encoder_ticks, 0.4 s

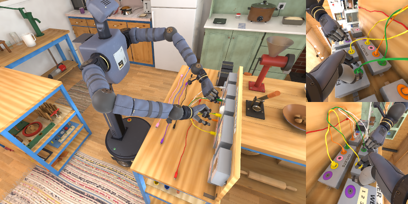R joints 105 49 -129 85 3 7 30, 708 -256 1033, 82 -8 -57, 10 99 0, 12, tips 15 28 124, 15 65 125, 6 44 74, -10 40 66, -21 39 60. L joints 96 5 -125 60 17 1 28, 750 -78 1029, 84 -9 -53, 11 99 0, 12, tips 15 -28 125, 15 -65 126, 7 -44 74, -10 -40 66, -22 -39 60. Torso joints 744. Base. Camera 620 -813 1691, -25 67 -70, 96 29 -7
3239,2608,583,3014,2079,2124,2389,12,15,28,124,15,65,125,6,44,74,-10,40,66,-21,39,60,3146,2109,630,2730,2236,2060,2369,12,15,-28,125,15,-65,126,7,-44,74,-10,-40,66,-22,-39,60,744,0,0,2048

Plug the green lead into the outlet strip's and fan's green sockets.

3239,2607,583,3013,2079,2125,2389,11,15,28,124,15,65,125,6,44,75,-10,40,66,-21,39,60,3145,2113,631,2724,2232,2082,2365,0,15,-37,124,16,-54,126,6,-43,74,-10,-40,65,-21,-39,59,744,0,0,2048
